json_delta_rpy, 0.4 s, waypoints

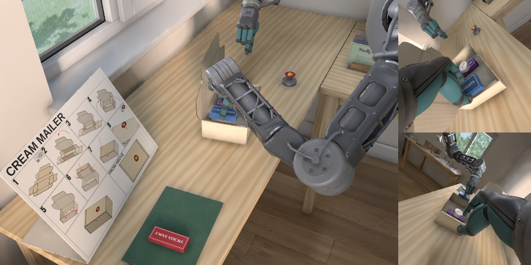R 407 -204 155, 1 34 -94, 11 93 34, 16, tips 16 25 125, 16 68 125, 6 44 74, -10 41 66. L 446 79 106, 18 -2 -98, 11 99 0, 23, tips 15 -20 124, 14 -72 126, 7 -44 63, -10 -42 56. Base. Camera 320 1049 873, 16 -74 -66, -98 -19 -2

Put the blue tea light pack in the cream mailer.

{"right": {"thumb": {"thumb_x": 0.4, "thumb_y": -0.2, "thumb_z": -0.1}, "index": {"index_x": -0.5, "index_y": -0.1, "index_z": 0.7}, "middle": {"middle_x": -0.1, "middle_y": -0.1, "middle_z": -0.5}, "ring": {"ring_x": 0.0, "ring_y": 0.0, "ring_z": 0.1}}, "left": {"position": {"x": -3.3, "y": -49.1, "z": -6.2}, "rotation": {"roll": -0.1, "pitch": 0.1, "yaw": 0.7}, "grip": 0.08, "thumb": {"thumb_x": 0.3, "thumb_y": -11.9, "thumb_z": -2.1}, "index": {"index_x": 1.5, "index_y": 11.5, "index_z": -2.1}, "middle": {"middle_x": 0.0, "middle_y": 0.0, "middle_z": -0.1}, "ring": {"ring_x": 0.1, "ring_y": 0.8, "ring_z": 0.5}}, "base": {"forward": -0.2, "left": -0.1, "turn_left": 0.0}}
